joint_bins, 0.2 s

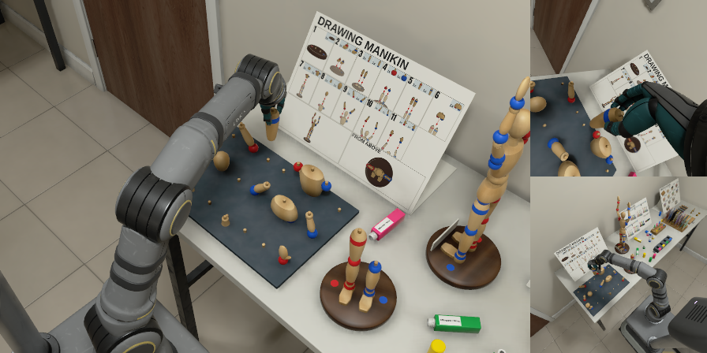R joints 13 16 33 83 -5 46 -5, 553 150 1027, 1 1 -100, 92 39 1, 22, tips 13 20 104, 21 55 105, 5 56 105. Torso joints 453. Base. Camera -96 -493 1885, 46 47 -76, 71 -70 -1

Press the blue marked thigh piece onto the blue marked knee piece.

155 113 128 137 157 136 93 24 128 128 128 128 128 128 128 128 128 128 128 128 128
